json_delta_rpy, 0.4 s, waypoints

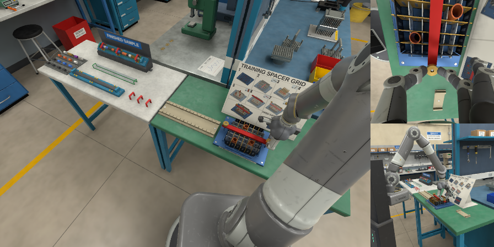R 470 -210 88, 8 -3 -100, 92 -38 9, 22, tips 0 -24 175, 30 98 175, 0 22 177, -30 95 176. Base. Camera 13 163 816, 58 5 -81, 9 -100 0

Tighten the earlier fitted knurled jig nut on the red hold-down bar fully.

{"arm": {"position": {"x": 0.2, "y": -1.0, "z": 1.9}, "rotation": {"roll": 0.0, "pitch": -0.1, "yaw": -1.0}, "grip": 0.14, "thumb": {"thumb_x": 0.0, "thumb_y": -1.3, "thumb_z": 0.1}, "index": {"index_x": 0.0, "index_y": -0.4, "index_z": 0.2}, "middle": {"middle_x": 0.0, "middle_y": 1.0, "middle_z": 0.1}, "ring": {"ring_x": 0.0, "ring_y": 0.7, "ring_z": -0.6}}, "base": {"forward": -0.2, "left": 0.0, "turn_left": 0.1}}
